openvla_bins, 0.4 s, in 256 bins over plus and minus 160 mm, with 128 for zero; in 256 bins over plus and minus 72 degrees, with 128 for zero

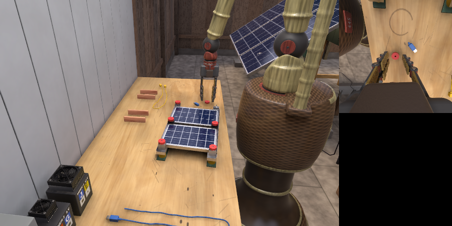R 205 -87 1308, 1 88 47, -99 -4 10, 43. Base. Camera 584, -1 -88 -47

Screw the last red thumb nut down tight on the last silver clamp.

128 137 133 128 128 128 27 128 128 128
